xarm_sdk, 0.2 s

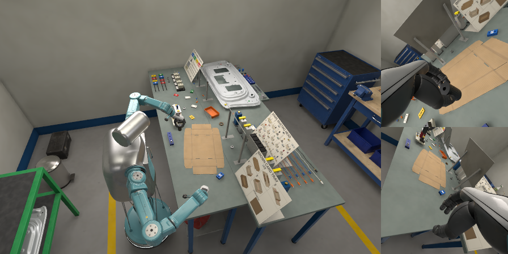R 413 -338 247, 0 0 -100, 62 78 0, 40, tips 15 19 124, 24 74 125, 7 74 125. L 412 332 247, 0 0 -100, -100 10 0, 24, tips 15 -27 124, 24 -67 125, 6 -65 125. Base. Camera 179 -948 1466, 18 70 -69, 97 -25 0
right.set_servo_cartesian([412.9, -337.7, 246.5, 179.9, -0.2, 141.4])
right.set_gripper_position(353)
right.move_thumb(14.5, 19.1, 124.2)
right.move_index(23.9, 74.1, 125.3)
right.move_middle(6.7, 73.9, 124.8)
left.set_servo_cartesian([411.5, 331.9, 247.3, 179.9, 0.0, -95.7])
left.set_gripper_position(212)
left.move_thumb(15.4, -27.1, 124.2)
left.move_index(24.0, -66.7, 125.1)
left.move_middle(6.0, -65.2, 124.6)
base.move(0.0, 0.0, 0.0)

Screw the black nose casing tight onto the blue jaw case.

right.set_servo_cartesian([412.7, -335.1, 247.5, 180.1, -0.1, 141.4])
right.set_gripper_position(354)
right.move_thumb(14.7, 19.6, 124.2)
right.move_index(23.9, 73.7, 125.3)
right.move_middle(6.7, 73.6, 124.8)
left.set_servo_cartesian([411.4, 334.6, 246.9, 179.9, -0.2, -95.7])
left.set_gripper_position(82)
left.move_thumb(17.3, -45.3, 119.1)
left.move_index(22.0, -56.2, 122.3)
left.move_middle(5.7, -56.9, 121.6)
base.move(-5.3, 40.2, 0.0)
